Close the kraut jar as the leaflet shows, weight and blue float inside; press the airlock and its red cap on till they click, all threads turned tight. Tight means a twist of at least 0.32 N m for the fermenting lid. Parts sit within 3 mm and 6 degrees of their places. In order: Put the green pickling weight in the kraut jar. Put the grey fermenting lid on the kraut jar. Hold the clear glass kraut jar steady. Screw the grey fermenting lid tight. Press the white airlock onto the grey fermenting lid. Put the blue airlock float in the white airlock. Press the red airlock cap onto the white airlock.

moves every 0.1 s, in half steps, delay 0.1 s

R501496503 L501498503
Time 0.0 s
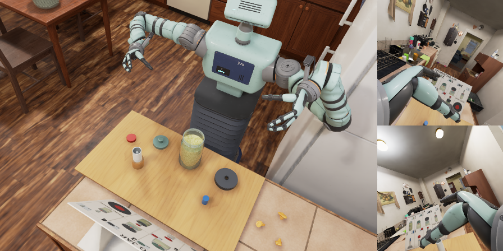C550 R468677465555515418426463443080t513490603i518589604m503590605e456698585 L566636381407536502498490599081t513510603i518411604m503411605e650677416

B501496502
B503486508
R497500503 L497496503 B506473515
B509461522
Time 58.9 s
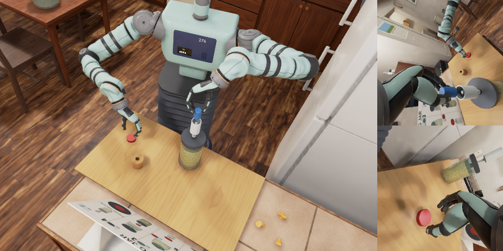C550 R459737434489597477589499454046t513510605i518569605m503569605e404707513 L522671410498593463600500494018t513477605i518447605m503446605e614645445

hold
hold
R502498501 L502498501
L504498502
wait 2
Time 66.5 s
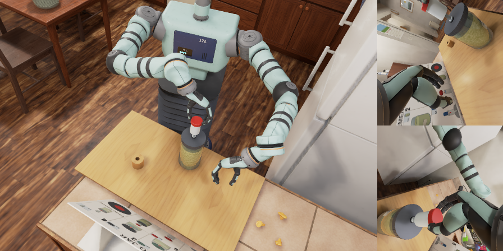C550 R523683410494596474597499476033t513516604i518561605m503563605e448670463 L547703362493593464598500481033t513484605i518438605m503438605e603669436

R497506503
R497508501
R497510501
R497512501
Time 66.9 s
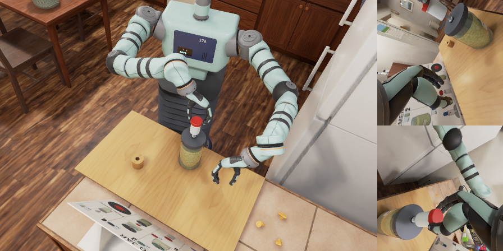C550 R523684410495596474597499476033t512516604i517561605m503562605e448670463 L547703362493593464598500481033t513484605i518438605m503438605e603669436

R497514501
R497514501 L499498502
hold
R498508499
R498504499
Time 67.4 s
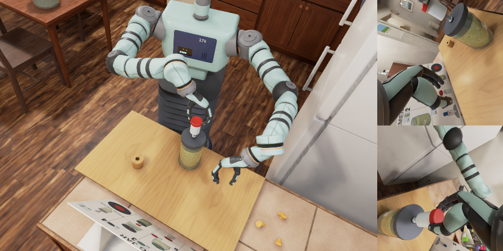C550 R523685411495596473597499476033t511516604i517560605m503563605e448671463 L547703362493593464598500481033t513484605i518438605m503438605e602669436

R497500501
R497494501
R497490501
R497488503
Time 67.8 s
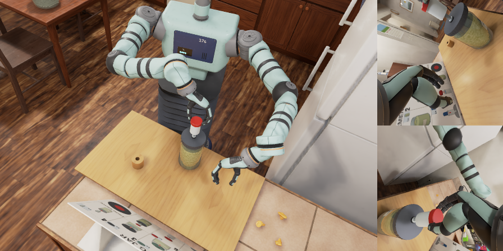C550 R523684410494596474597499476033t513515604i517560605m503562605e448670463 L547703362493593464598500481033t513484605i518438605m503438605e603669436

hold
R498490504498500499500
hold
hold
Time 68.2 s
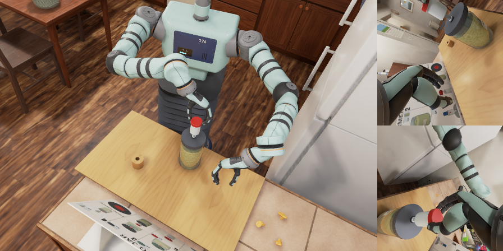C550 R523684410495596474597499476033t514516605i517561605m503562605e448670463 L547703361493593464598500481033t513484605i518438605m503438605e603669436

Rt501523494i500486496m500491497
R498492506t500508499i500495499m500497499
Rt500499500i500501500m500501500
Rt500499500i499501500m500501500
Rt500498500i499502500m500502500
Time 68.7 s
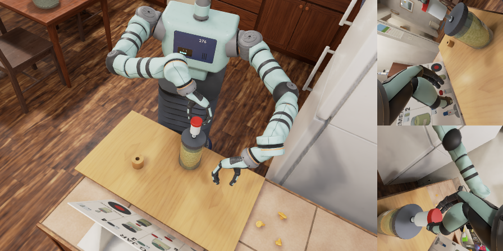C550 R523683410495596473597499476036t515514605i518563606m503564606e448670463 L547703362493593464598500481033t513484605i518438605m503438605e603669436

Rt499498500i499502500m500502500
Rt499494500i500505500m500505500
Rt499493500i500509500m500508500
Rm500506500
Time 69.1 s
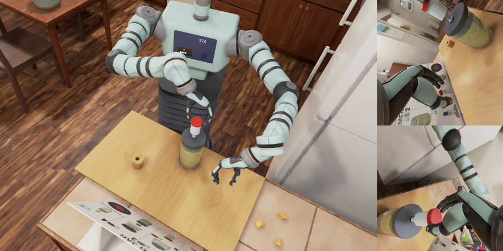C550 R523683410495596473597499476044t514510605i517566606m503567606e448670463 L547703362493593464598500481033t513484605i518438605m503438605e603669436

Rt499497500i500504500
R498494504t499499500
R495480507
R486464507t500501500
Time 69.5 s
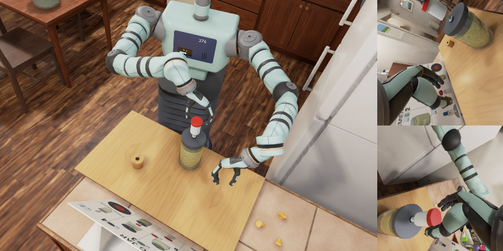C550 R523682410495596473597499476053t513506605i517572606m503572606e448669463 L547703362493593464598500481033t513484605i518438605m503438605e603669436

R461462516497504501500
R432470528497506501500
R417476533497506501500e434502525
R412480535497508501500e431504530
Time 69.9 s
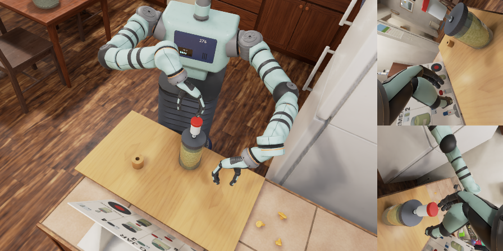C550 R513675414493596472596499474052t513507605i517572606m503572606e441666466 L547703362493593464598501481033t513484605i518438605m503438605e603669436

R410492534499508502500e432506535
R412504535498508504500
R420518532497508503500
R429526529499506502500
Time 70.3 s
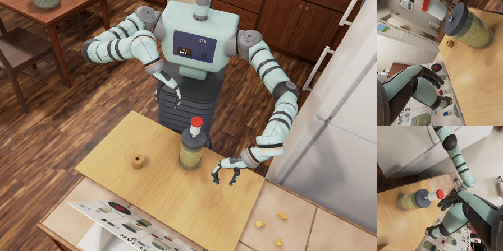C550 R493675421490595469595499468052t513507605i517572606m503572606e424668474 L547703362493593464598500481033t513484605i518438605m503438605e603669436

R447524524499504502500
R463518515
R482508508502502501500
hold
